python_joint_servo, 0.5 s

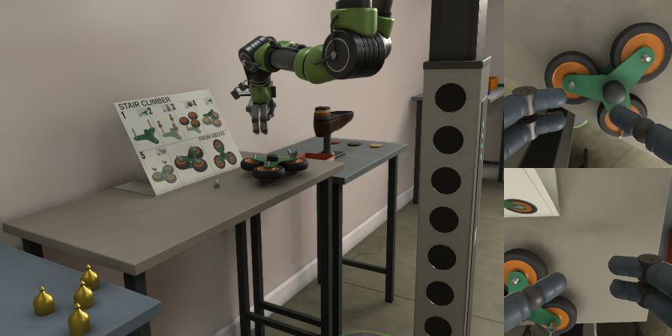R joints 4 6 90 40 -94 93, 502 -184 144, 0 0 -100, -7 -100 0, 35, tips 0 -26 130, 12 25 131, -12 25 131. L joints -26 -9 105 28 -68 133, 398 9 145, 0 0 -100, 36 -93 0, 35, tips 0 26 130, 12 -26 131, -12 -26 131. Torso joints 820. Base. Camera -262 1280 398, 47 -85 -24, -88 -47 -4
right.servo_j([0.077, 0.097, 1.570, 0.700, -1.643, 1.628])
right.gripper.move(0.035)
right.move_thumb(0.000, -0.026, 0.130)
right.move_index(0.012, 0.025, 0.131)
right.move_middle(-0.012, 0.025, 0.131)
left.servo_j([-0.457, -0.149, 1.836, 0.491, -1.181, 2.322])
left.gripper.move(0.035)
left.move_thumb(0.000, 0.026, 0.130)
left.move_index(0.012, -0.026, 0.131)
left.move_middle(-0.012, -0.026, 0.131)
torso.move(0.820)
base.move(0.000, 0.000, 0.000)

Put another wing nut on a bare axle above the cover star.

right.servo_j([0.063, 0.104, 1.560, 0.694, -1.636, 1.638])
right.gripper.move(0.034)
right.move_thumb(0.000, -0.027, 0.130)
left.servo_j([-0.438, -0.147, 1.831, 0.504, -1.187, 2.303])
left.move_thumb(0.000, 0.027, 0.130)
left.move_middle(-0.012, -0.025, 0.130)
base.move(-0.030, -0.054, 0.072)
